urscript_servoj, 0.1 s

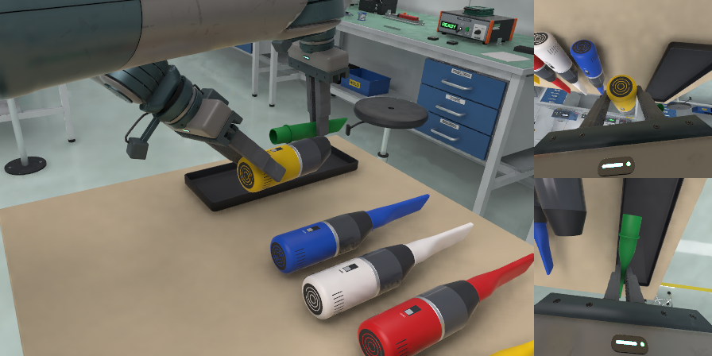R joints 93 29 -106 47 -85 76 -124, 826 -378 113, 12 -9 -99, 61 79 0, 11. L joints 87 -12 -102 87 -139 57 -87, 596 -346 120, 52 -51 -68, 50 83 -24, 60. Torso joints 686. Camera -35 -584 466, 83 30 -47, 36 -93 4
servoj([1.6304, 0.5019, -1.8487, 0.8170, -1.4872, 1.3345, -2.1692]) # right
rq_move(233) # right
servoj([1.5121, -0.2116, -1.7839, 1.5217, -2.4233, 0.9956, -1.5112]) # left
rq_move(136) # left
set_torso([0.686])

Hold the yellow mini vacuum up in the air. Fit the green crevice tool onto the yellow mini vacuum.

servoj([1.6676, 0.5439, -1.8469, 0.7860, -1.4921, 1.3663, -2.2164]) # right
rq_move(255) # right
servoj([1.5576, -0.0714, -1.7761, 1.6899, -2.3883, 0.9275, -1.5770]) # left
rq_move(156) # left
